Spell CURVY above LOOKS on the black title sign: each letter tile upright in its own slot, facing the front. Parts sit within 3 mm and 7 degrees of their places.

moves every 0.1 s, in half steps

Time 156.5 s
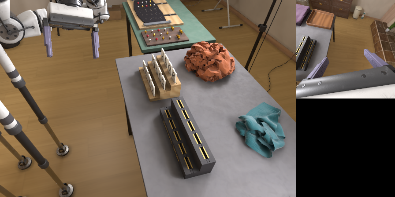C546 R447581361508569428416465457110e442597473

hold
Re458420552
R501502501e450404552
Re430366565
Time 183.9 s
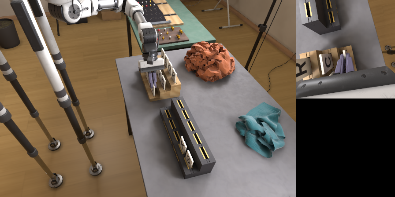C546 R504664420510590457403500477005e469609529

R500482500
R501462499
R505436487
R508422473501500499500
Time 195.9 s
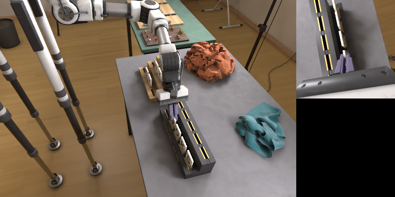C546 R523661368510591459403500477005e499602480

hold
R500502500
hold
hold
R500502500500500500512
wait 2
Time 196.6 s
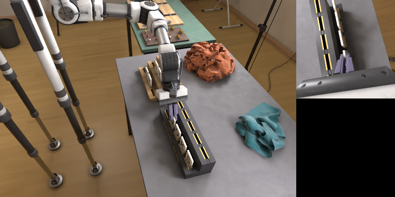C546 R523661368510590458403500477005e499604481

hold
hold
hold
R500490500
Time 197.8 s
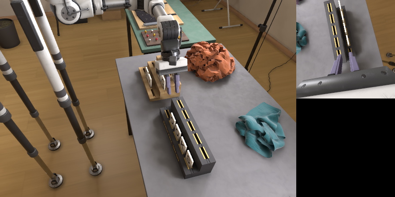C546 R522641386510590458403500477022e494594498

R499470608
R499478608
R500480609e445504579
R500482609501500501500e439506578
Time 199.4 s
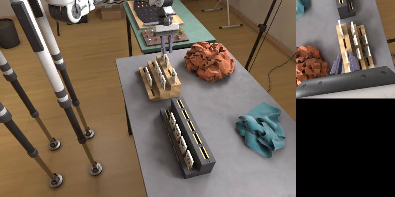C546 R522640454510590458403500477022e453600542

R500500500
hold
R500502500
R500512500
R499524501
R499536501
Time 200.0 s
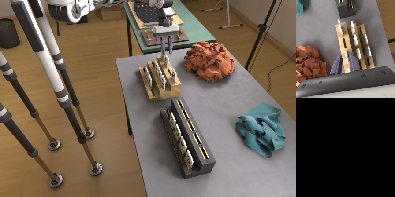C546 R522642454510590458403500477022e453601542

R500540500
R500534500
R500524500
R500512500
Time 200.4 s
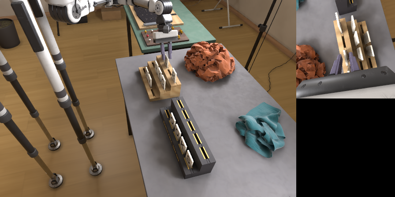C546 R522649454510590458403500477022e452604542

hold
R500502500
R500500500501500501478
hold
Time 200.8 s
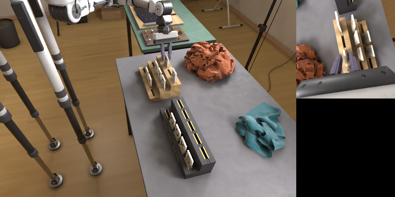C546 R522649454510590458403500477022e452605541

R500500500
hold
hold
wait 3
R500484500
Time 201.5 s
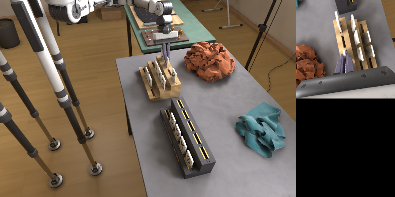C546 R522649454510591459403500477005e453604541

R500464500
R500438497
R500422492e513468496
R500426465501502499500
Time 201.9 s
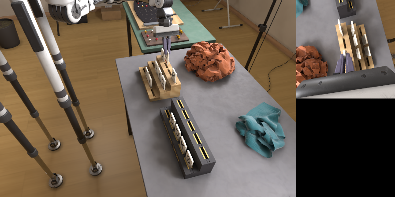C546 R522639453509591459403500477005e454599541

R498444433503500500500
R497470405506500500500
R497486391504500502500
R497502385504500502500
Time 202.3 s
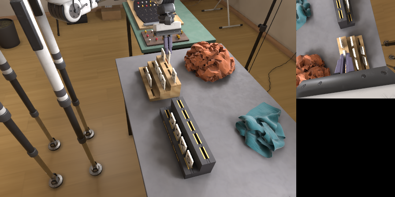C546 R521631439509592461403500477005e467592533

R497510385504500502500
R497516385506500500500
R496518384506500500500
R496522387506500500500
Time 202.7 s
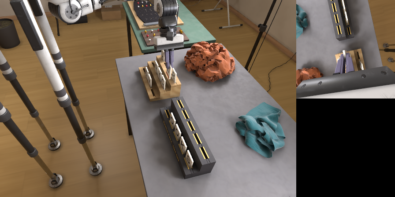C546 R521633416508593465403500478005e484588517

R497528388504500499500
R497538391504500499500
R497548399503500500500
R498558418503500500500
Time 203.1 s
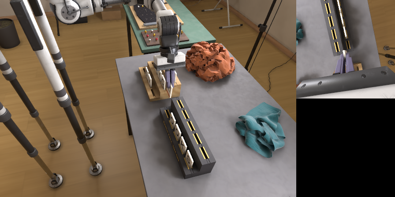C546 R520641391507595469403500478005e495588497

R498562439503500500500
R498554466
R499540487
R500520500
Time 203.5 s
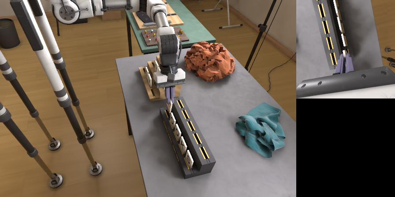C546 R520651382507595470403500478005e498592488

hold
R500500500
R500500500
hold
R500508500
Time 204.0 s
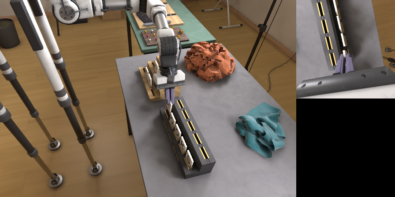C546 R520653382507595470403500478005e498593488

R500520497
R499528493
R500524492
R500518494497500500500
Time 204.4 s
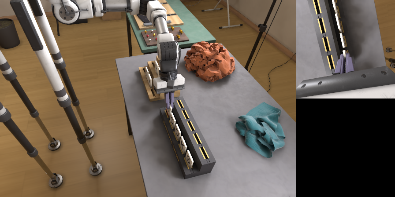C546 R520658381507595470403500477005e498595487

R500514500490500498500
R498516504486500497500
R498518507482500495500
R497516506486500497500
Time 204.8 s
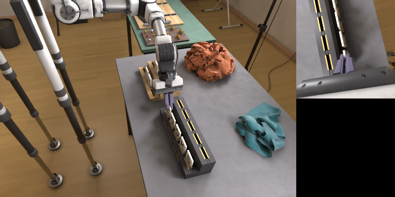C546 R519661382510591460403500477005e496599492

R498510504490500498500
R499502501497500500500
hold
hold
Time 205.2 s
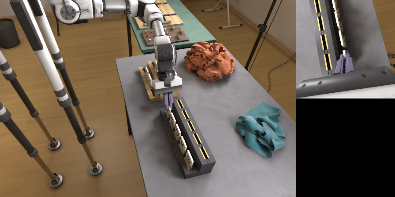C546 R519661383510590458403500477005e495601495

R500502500500500500512
hold
hold
hold
hold
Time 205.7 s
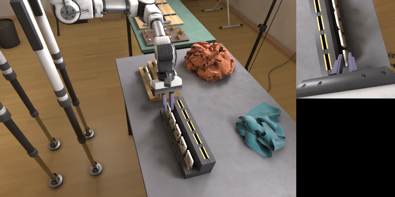C546 R519662383510590458403500477017e495602495

hold
R500490500
R500476500
R500454508
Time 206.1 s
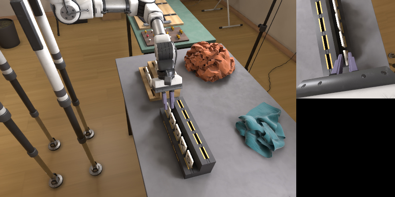C546 R519658383510590458403500477017e495601495

R498434524
R497426549500500500505
R491436576e468480571
R488452596499500501500e453490587
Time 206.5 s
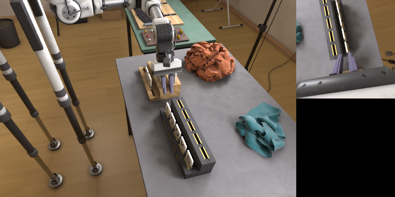C546 R518645394510590458403501477017e492594504

R487466604
R489472609497500500500
R487480610497500500500
R487488610
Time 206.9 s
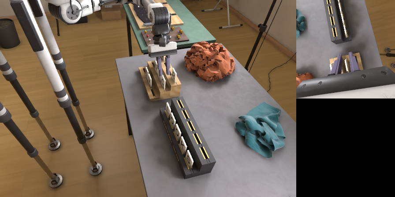C546 R516640413511589456403500477022e478594523

R487494610499500501500
R486508600
R490524583497502500500
R494536555
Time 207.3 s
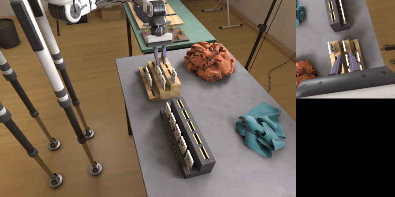C546 R513642435510588455403500478022e462597537

R498538527500500500500
R498528507
R500514500
R500504500
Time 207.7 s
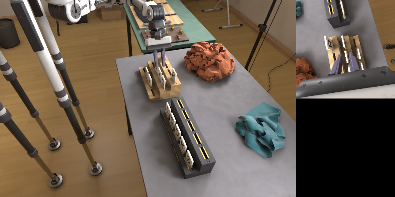C546 R513647437511589455403500477022e458600539

hold
hold
R501512499
R501526499
R501538499
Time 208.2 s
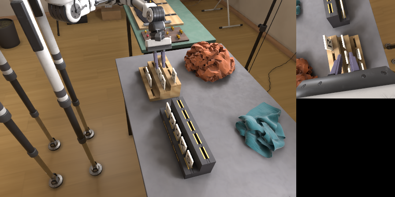C546 R513649437510589455403500477022e458601539

R500540500
R500534500
R500524500
R501512501
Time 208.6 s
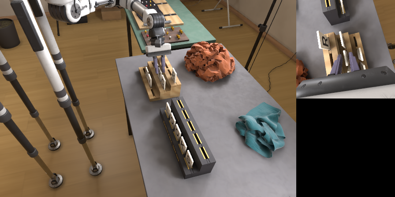C546 R513656437510589455403500477022e458604538

hold
hold
R499500499500500500478
hold
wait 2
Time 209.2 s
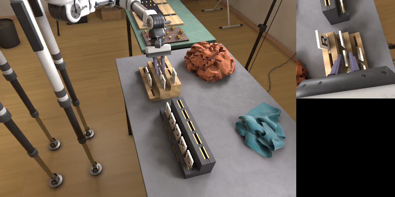C546 R513657437511589455403500477022e458604538

hold
hold
hold
hold
R500484500e500500500
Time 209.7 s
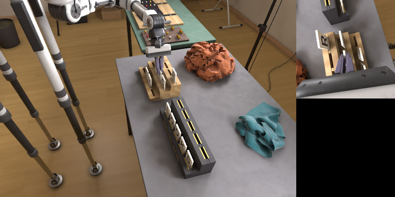C546 R513657437511589455403500477005e458604538

R501464501
R501438501
R501420499
R503416489
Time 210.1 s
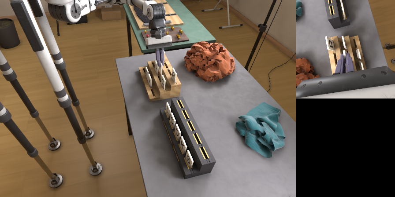C546 R513644436511589455403500477005e458600539

R507424472
R516444444501500501500
R526462416503500500500
R531480398504500502500
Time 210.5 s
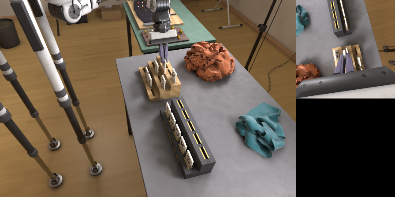C546 R517633424510589456403500478005e469591532

R533490391503500500500
R533496391503500500500
R531496392504500499500
R531496392
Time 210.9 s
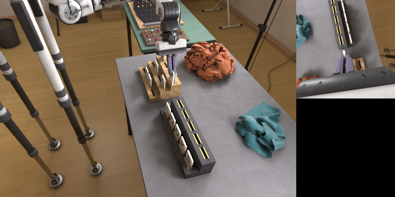C546 R523632402509591459403500478005e486587513

R533496391503500500500
R533498391503500500500
R534496392
R532496394501498499500
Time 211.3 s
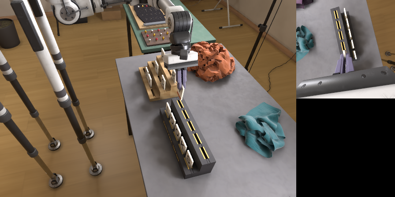C546 R529631382508592461402500478005e497584491

R534496392503498500500
R533498391504500499500
R533498391504500499500
R534498392
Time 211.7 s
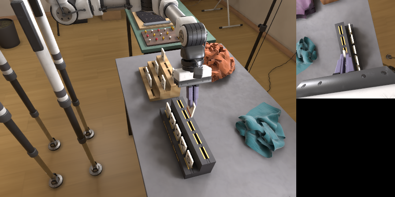C546 R536631358508593464403500477005e502582467

R534502392503500500500
R532508394503500500500
R532516397
R529526411503498497500
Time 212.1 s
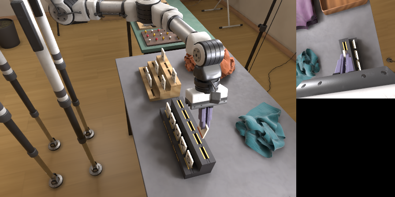C546 R542633336507594465403499478005e499583441

R524536432
R516540458501500499500
R511536482
R504520496
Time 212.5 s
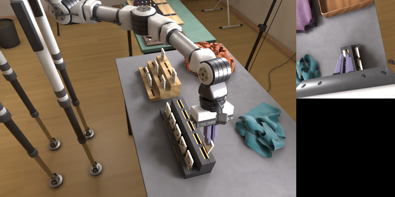C546 R545640329508594467403500477005e494587426

R501508501
hold
hold
R500500500
R499508499
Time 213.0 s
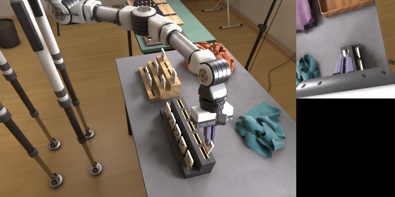C546 R545640329508594466403500477005e495587426

R500522497
R500530494
R503526492
R502520493496500498500
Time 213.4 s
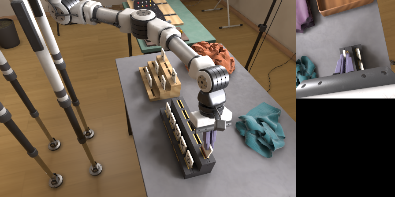C546 R545646327508594466403500477005e494590425

R500516500492500497500
R500518506486500497500
R500520508482500495500
R498516507483500497500
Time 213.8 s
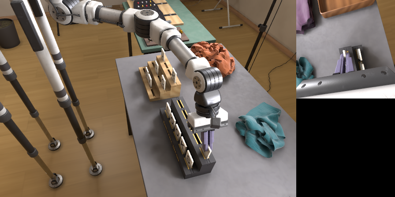C546 R545648329510591459403500477005e497593432

R498508504
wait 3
R500502500500500500512
hold
hold
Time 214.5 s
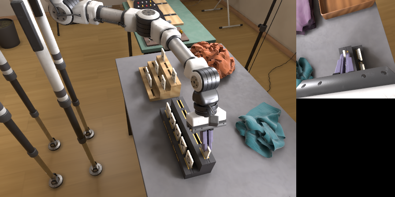C546 R545649329511589455403500477005e498594436

hold
hold
hold
R500496500
